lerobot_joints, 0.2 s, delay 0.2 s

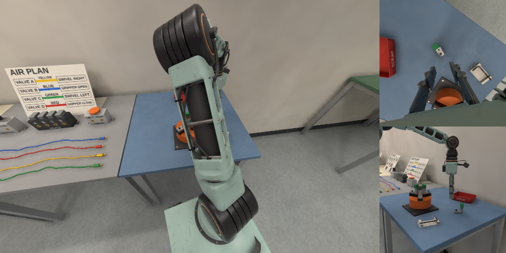R joints -14 34 -52 91 27 66 12, 510 -209 940, 3 -5 -100, -82 -57 1, 44. Torso joints 255. Base. Camera -5 108 1391, 64 -22 -74, -33 -94 0
{"j1.pos": -14.0, "j2.pos": 33.6, "j3.pos": -52.0, "j4.pos": 91.4, "j5.pos": 26.7, "j6.pos": 65.6, "j7.pos": 11.8, "grip.pos": 32, "t1.pos": 255.2, "forward.pos": 0.0, "left.pos": 0.0, "turn_left.pos": 0.0}

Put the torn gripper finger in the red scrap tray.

{"j1.pos": -38.2, "j2.pos": 28.1, "j3.pos": -69.2, "j4.pos": 100.2, "j5.pos": 20.9, "j6.pos": 65.9, "j7.pos": 47.3, "grip.pos": 32, "t1.pos": 255.6, "forward.pos": 0.0, "left.pos": 0.0, "turn_left.pos": 0.0}
